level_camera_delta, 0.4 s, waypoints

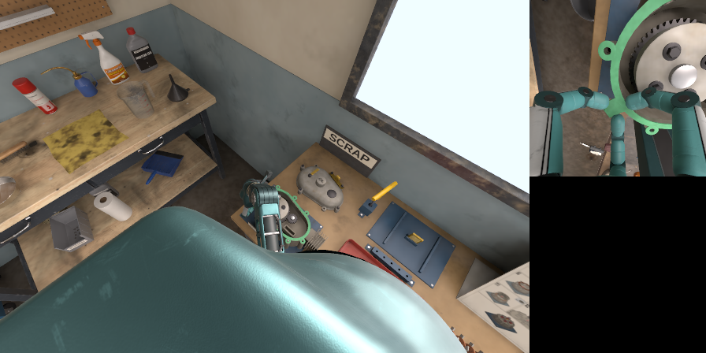R -40 772 333, -4 100 5, 45 6 -89, 24, tips 0 -21 136, 17 10 136, -17 10 136. Base. Camera 864, 0 86 52, 100 0 0

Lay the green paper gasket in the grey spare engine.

R500502500499500499499t500499500i500500499m500500500 B500500500
